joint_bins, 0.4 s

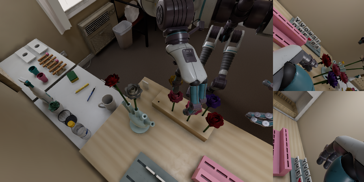R joints -6 143 57 87 117 -40 -4, 876 -117 374, 33 2 -95, 68 69 25, 76, tips 21 10 153, 30 106 154, 5 106 155. L joints 77 48 -13 116 97 -65 82, 695 146 249, -17 -97 -15, -93 12 34, 119, tips 21 14 152, 30 -130 154, 6 -130 154. Torso joints 277. Base. Camera 1133 -103 807, -43 -32 -84, -45 89 -11

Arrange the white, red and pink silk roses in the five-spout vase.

102 139 155 142 104 131 135 163 128 128 128 128 128 128 128 128 128 128 128 128 128 128 128 128 255 128 128 128 128 128 128 128 128 128 128 128 128 128
